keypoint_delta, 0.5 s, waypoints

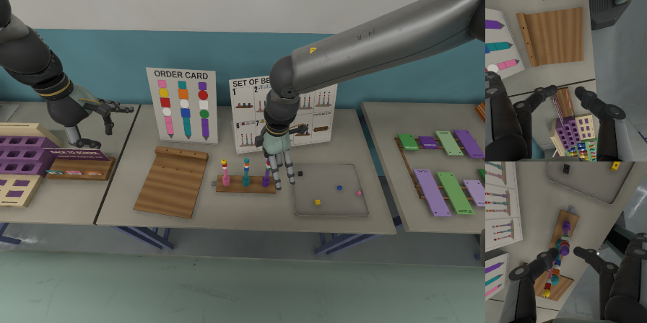R 87 571 355, -1 100 -1, 38 -1 -92, 23, tips 0 -21 145, 23 100 132, 0 20 146, -23 101 131. L -361 432 336, 1 100 0, -33 0 -94, 27, tips 0 23 144, 23 -100 131, 0 -22 146, -23 -102 129. Base. Head 2 59. Camera 766, 0 86 52, 100 0 0

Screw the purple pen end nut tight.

R500499501469500463531501535t500500500i500503497m500500500r500502498 L499500500499500495502500504t500500500i500498498r500500500 B500500500
